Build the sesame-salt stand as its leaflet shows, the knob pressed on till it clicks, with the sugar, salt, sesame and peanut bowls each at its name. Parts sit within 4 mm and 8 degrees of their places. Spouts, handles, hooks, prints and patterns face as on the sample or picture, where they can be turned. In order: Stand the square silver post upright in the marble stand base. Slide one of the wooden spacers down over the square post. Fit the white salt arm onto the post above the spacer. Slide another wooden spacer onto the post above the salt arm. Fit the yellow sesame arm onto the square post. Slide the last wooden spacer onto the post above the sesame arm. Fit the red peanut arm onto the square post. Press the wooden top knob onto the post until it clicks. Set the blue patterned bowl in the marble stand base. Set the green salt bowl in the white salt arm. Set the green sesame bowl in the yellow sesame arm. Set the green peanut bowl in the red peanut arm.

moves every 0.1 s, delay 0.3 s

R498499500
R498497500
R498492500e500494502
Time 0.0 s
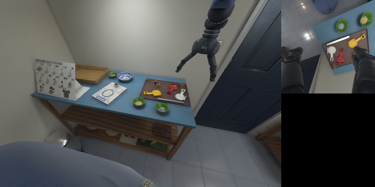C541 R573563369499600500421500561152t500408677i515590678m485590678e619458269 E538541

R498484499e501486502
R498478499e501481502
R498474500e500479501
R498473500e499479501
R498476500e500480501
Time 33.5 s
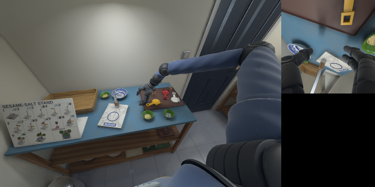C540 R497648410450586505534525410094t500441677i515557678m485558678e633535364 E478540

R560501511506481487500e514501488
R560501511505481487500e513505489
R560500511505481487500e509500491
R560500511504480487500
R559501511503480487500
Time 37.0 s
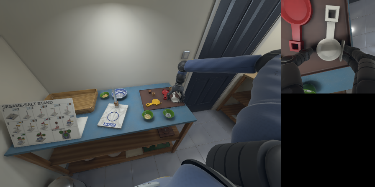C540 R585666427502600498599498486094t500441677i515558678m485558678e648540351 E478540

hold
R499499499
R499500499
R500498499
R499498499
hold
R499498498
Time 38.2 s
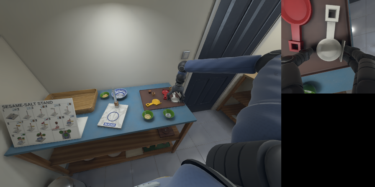C540 R585667427502600499599498486094t500441677i515558678m485558678e648540350 E478540

R501498498t500510500i500488500m500488500
Rt500504500i500497500m500497500
Rt500516498i500489499m500490499
Rt500527495i500481497m500482497
Rt500530494i500478497m500479497
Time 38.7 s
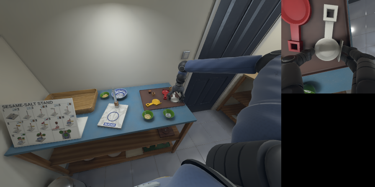C540 R586666427501600499599498486079t500447677i515549678m485548678e649540350 E478540

R499493499t500531494i500475496m500476496
R498486499500501500500
R491476498500503500500
R481469496500505499500
R465469495500508499500
R451472493500512499500e477486520
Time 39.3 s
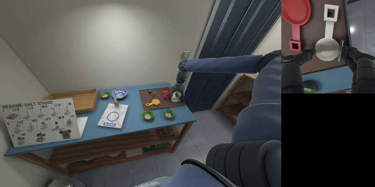C540 R586664427502600499599498485076t500450676i515549678m485548678e649540350 E478540

R444474492500514499500e472483523
R443475492500515499500
R443475492500515500500
R442475492500515500500e464479523
R442475491500514500500e460471522
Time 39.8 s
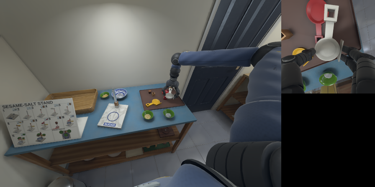C540 R566649424503600499595497467076t500450676i515549678m485548678e641532357 E478540

R442473492501514499500e459475521
R442474492500515499500e457473519
R442475492500515500500e455472517
R442474492500515500500e457478515
R443475491500515500500e454477513
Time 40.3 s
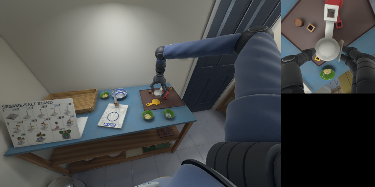C540 R535636420504600499582496442076t500450676i515549678m485548678e621520369 E478540

R443475491501515500500e450472510
R442474492501514500500e451478509
R442474492501514499500e452485509
R443475492501515499500e448477504
R443475492500515500500e447476501
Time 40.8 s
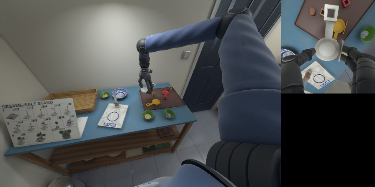C540 R504624416505600498562495421076t500450676i515549678m485548678e594504376 E478540

R442474491501514500500e450485502
R442476491501515500500e450492503
R442479492501515500500e444483496
R441482491501515499500e441484493
R440483490501515499500e443494496
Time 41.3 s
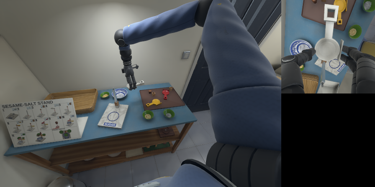C540 R473610412506600498538496407076t500450676i515549678m485548678e566492378 E478540

R439487491501515500500e445503498
R440491492501515500500e444505496
R445494492501514500500e444498489
R452496492502512500500e450496487
R462500493502510500500
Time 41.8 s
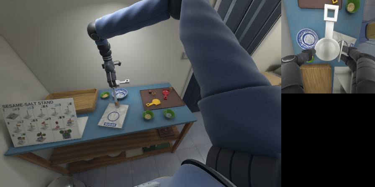C540 R440601409507600497509496400076t500450676i515549678m485548678e536486376 E478540

R474507495501507500500
R486511498500504500500
R494510498
R499507498
R500503498
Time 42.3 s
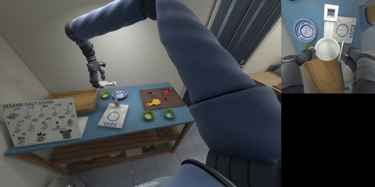C540 R417602406507600497488498401076t500450676i515549678m485548678e513487372 E478540

hold
R499499498
hold
hold
hold
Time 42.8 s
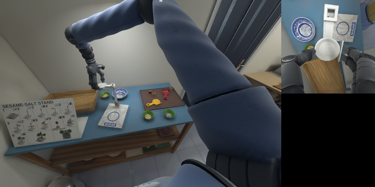C540 R416605405507600497486498401076t500450676i515549678m485548678e511490372 E478540

hold
R500499498
R501499498
hold
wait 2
R499501497501499502500
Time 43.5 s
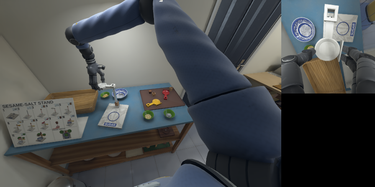C540 R416606405507600497486498401076t500450676i515549678m485548678e511490372 E478540

R500504497501498505500
R500506497500498506500
R500507497500499505500
R499509498
R499510498
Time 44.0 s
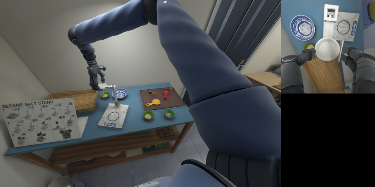C540 R416607405503600497488498401076t500450676i515549678m485548678e515491374 E478540

R499512498
R499515498
R500520499
R500526499e495516506
R500529499
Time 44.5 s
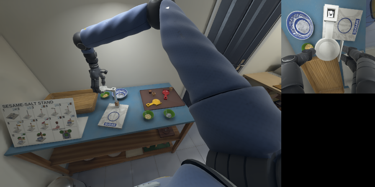C540 R416614404499600497489497401076t500450676i515549678m485548678e519495377 E478540

R499529498
R500530498
R500529499
R500527499
R500525498
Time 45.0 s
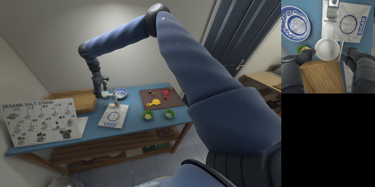C540 R416629404499600497489497401076t500450676i515549678m485548678e517503380 E478540

R500520498e494514503
R499515499
R499509499
R500505498
R500501498
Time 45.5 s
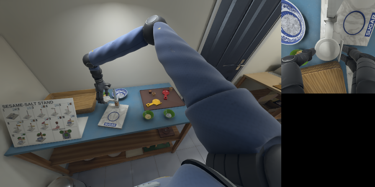C540 R416643404499600497489497401076t500450676i515549678m485548678e515512383 E478540

hold
hold
R499499499500499500500t500516498i500487499m500488499
Rt500501500i500499500m500499500
Rt500499500i500501500m500501500
Rt500498500i500503500m500503500
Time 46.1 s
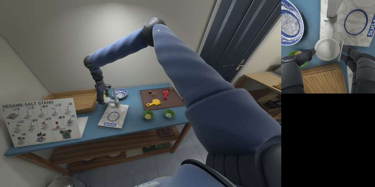C540 R416646404499600497489497401076t500450676i515549678m485548678e515514383 E478540

Rt500497500i500503500m500503500
R500498498t500493500i500508500m500508500
R500493498t500493500
R500487499i500505500
R505483498
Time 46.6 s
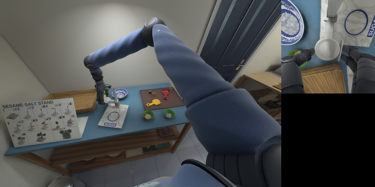C540 R416646404499600497490497401082t500447676i515552678m485551678e515514383 E478540

R512482497
R520483497
R527486496
R534486496e531487501
R540484497500501500500
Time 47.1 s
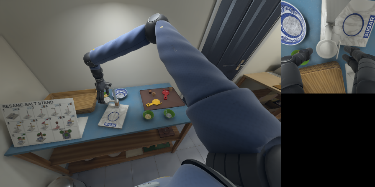C540 R419640404499600498490497401096t500440676i515559678m485558678e519510383 E478540

R549482499501503500500
R556482502502505500500
R559485506502506500500e558492498
R560488510502508501500e559494496
R559493514503510501500e559499495
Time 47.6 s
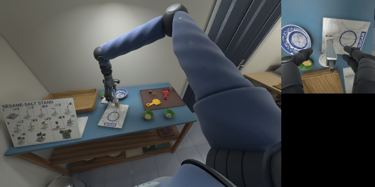C540 R439631403498600499488499401096t500440676i515559678m485558678e540503384 E478540

R558496519504512502500e559505494
R557501523505514502500e558510493
R556503526505516503500e556512491
R555506528505516504500e554515490
R554506528505516504500e553516488
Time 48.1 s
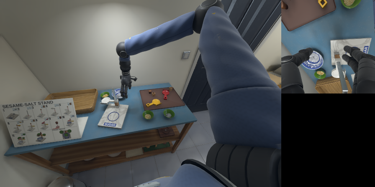C540 R471627411495600505471504404096t500440676i515559678m485558678e573500381 E478540

R554505527504516504500e550519487
R554505527503516504500e549519485
R553505526503519505500e546520484
R551506524503523505500e547533485
R546508521503527506500e542535486
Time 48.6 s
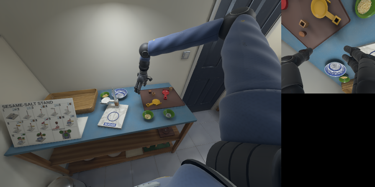C540 R501630427491598515443508418096t500440676i515559678m485558678e603507374 E478540

R538511518504528507500
R526512513504523506500
R517514509503516504500e516524495
R508513505502508502500e509523499
R502511502e504517501
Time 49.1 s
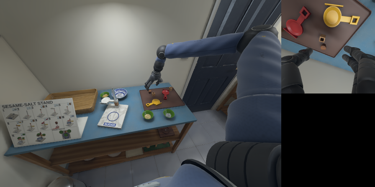C540 R527635440489596525413502451096t500440676i515559678m485558678e626521365 E478540

R499506500501501500500e500510502
R499502499
R499499498
hold
hold
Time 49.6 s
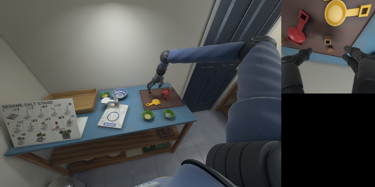C540 R532642444489595529406500466096t500440676i515559678m485558678e630530365 E478540

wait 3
R499498499
hold
R499498499
hold
hold
R499503499t500510500i500492500m500492500
R499508500t500513500i500489500m500488500
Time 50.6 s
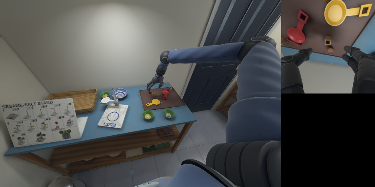C540 R532642444489595529406500466096t500440676i515559678m485558678e630530365 E478540

R499512500t500512500i500489500m500488500
R500514500t500511500i500488500m500488500
R500514500501499500500t500511500i500488500m500488500
R499513500t500511500i500488500m500488500
R499514499t500503500i500497500m500498500
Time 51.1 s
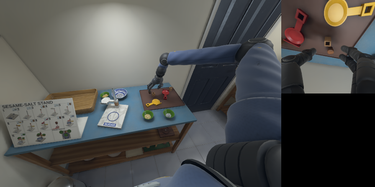C540 R532647444489595529406500466072t500453677i515548678m485546678e630532366 E478540

R499514500t500512497i500491498m500491498
R499513500t500502499i500498499m500498499e497505503
R499513500t500511498i500490498m500490498
R499512500t500498502i500499501m500500501
R499512500t500505500i500496500m500496500
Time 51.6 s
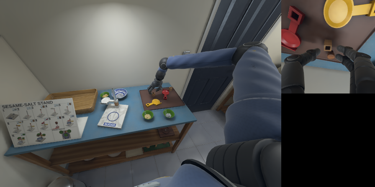C540 R532655445489595530406500465044t500467675i515534678m485533677e629536367 E478540

R500510500t500495501i500503501m500503501
R500507500
R499502499
Ri500501500
hold
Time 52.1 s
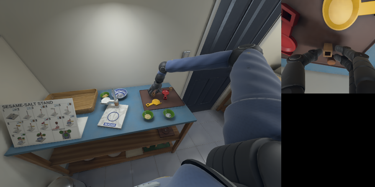C540 R532663446489595530406500465039t500469676i515531678m485530678e627538368 E478540

hold
Rt500507500i500492500m500492500
Rt500511500i500488500m500489500
Rt500511500i500488500m500488500
Rt500501500i500499500m500499500
Rt500506498i500496498m500495498
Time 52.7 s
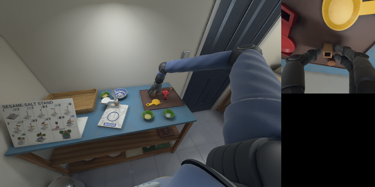C540 R531663446489595530406500465036t500470676i515529678m485528678e627539368 E478540

Rt500517493i500488495m500488495
R499493499t500526488i500480492m500480492
R498486498t500524489
R492475495t500524490i500480493m500480493e498490500
R484468491500502499500e494485502
R470465485500504499500e482484509
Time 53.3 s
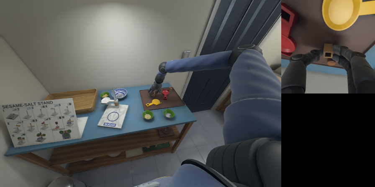C540 R531662446489595530406500465022t500477675i515522677m485522677e627539368 E478540

R458466480499506499500e471482515
R451467477499508499500e464481518
R449468475499508499500e460480518
R450468475499507499500e457479517
R450467475500507499500e457478515
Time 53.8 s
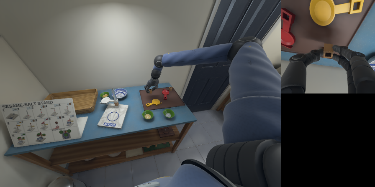C540 R519647440491595530405500470021t500478675i515522677m485522677e620530371 E478540

R450467474500508500500e454480514
R450467475499508500500e452479512
R449467476499508499500e450477510
R449468475500508499500e448478508
R450468475500507499500e449478505
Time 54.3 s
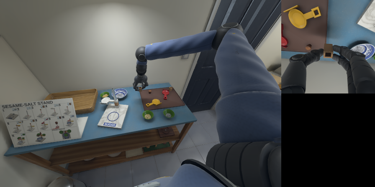C540 R493630427496595531401501485021t500478675i515522677m485522677e597518380 E478540

R452469476500507500500e446463496
R453469476500507500500e442447486
R453468476500507500500e444454485
R456470477500507500500e447459482
R460474480500506500500e449455475
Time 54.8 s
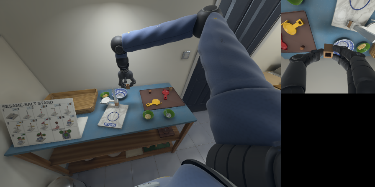C540 R467613414501595531400502499021t500478675i515522677m485522677e568501382 E478540

R466481483500505500500e457467478
R473489486500504500500e468488489
R484500491e481502499
R493508496500501500500
R498508498
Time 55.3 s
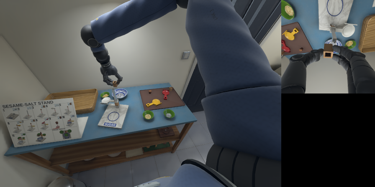C540 R445599403506595531401502511021t500478675i515522677m485522677e540476371 E478540

R499504498
R499500498
hold
hold
hold
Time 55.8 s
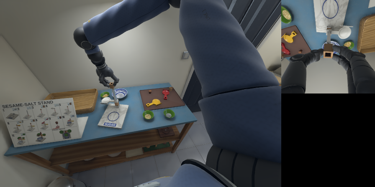C540 R440602401507595530401503514021t500478675i515522677m485522677e534477370 E478540

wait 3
R500499498m500479492
hold
hold
R499502499500500501500
R500505499500500502500
R500508499
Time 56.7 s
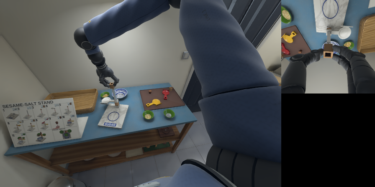C540 R440602401507595531401502514021t500478675i515522677m485522677e534477371 E478540

R500509499
R499510499
R499510498
R500512498
R500516498e498509505
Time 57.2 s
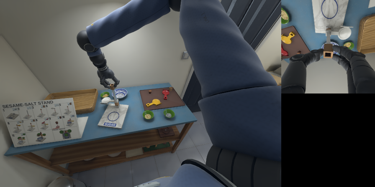C540 R440606402505595530401501514021t500478675i515522677m485522677e535480372 E478540

R500523498e496514507
R500528498e495519510
R501531499e495521511
R500530499501500501500e495520510
R500529498e495520509
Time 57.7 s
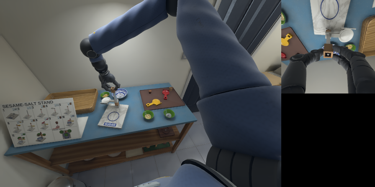C540 R440615402505595530401501514021t500478675i515522677m485522677e533485375 E478540

R501526498
R500520498
R500515498
R500510499
R500505499
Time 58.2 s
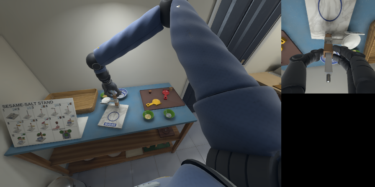C540 R441632401504595531401500514021t500478675i515522677m485522677e530494379 E478540

R499502498
R499500498
hold
hold
hold
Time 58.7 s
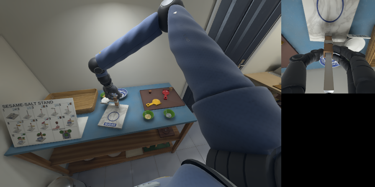C540 R441637401504595531401500514021t500478675i515522677m485522677e529498381 E478540

R500500499500499499500t500518493i500485495m500484494
Rt500506498i500495498m500494498
R499499498500500500500t500499500i500501500m500501500
Rt500498500i500502500m500502500
R500500499t500497500i500503500m500503500
R500499498t500497500i500504500m500504500
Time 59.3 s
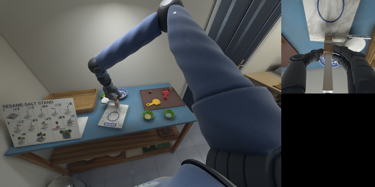C540 R441637402505595531401501513022t500477675i515522677m485522677e529498381 E478540

R499496494t500492500i500508500m500509500
R498491489500499500500t500493501
R498487483i500505501e498491496
R500484478500497499500e500487494
R509483475499488498500t500499500e515486496
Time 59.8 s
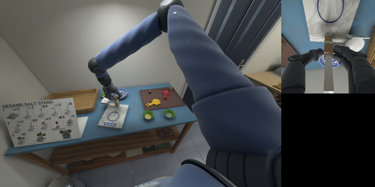C540 R441637400504595531401500513034t500471676i515528677m485528678e529498381 E478540

R521486476497478497500t500499500e532488498
R535493487496470495500e547491501
R546502498495464493500e556498502
R550508507495462491500m500500501e557504503
R550511511495463491500e552506501
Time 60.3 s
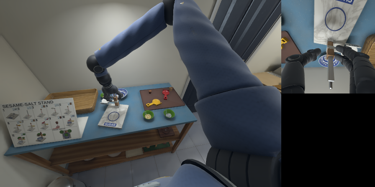C540 R446630390501595530400503495044t500466676i515533678m485533678e536490378 E478540

R549513512495464491500e548506499
R550513514495464490500e546508499
R550514515495464491500e543508497
R549514515495465492500e540507496
R547514514495465493500e536508496
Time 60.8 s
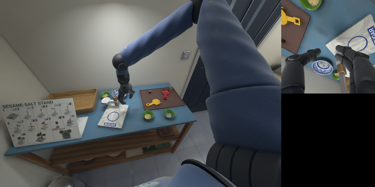C540 R471634393497598521428513432044t500466676i515533678m485533678e563490378 E478540

R544514514495464494500e532508496
R542515514495464495500e529508496
R538515513495464496500e533520499
R532516511495465498500e539536502
R525518508495471499500e535542504
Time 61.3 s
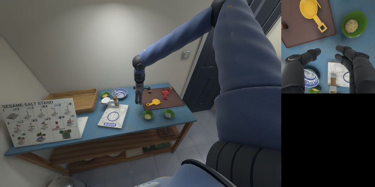C540 R497643402500599510489510401044t500466676i515533678m485533678e584494375 E478540

R518519506497478499500e524538505
R509516503499486499500e514530505
R503512500e507522504
R499507499500499500500e505517503
R499503499e506515502
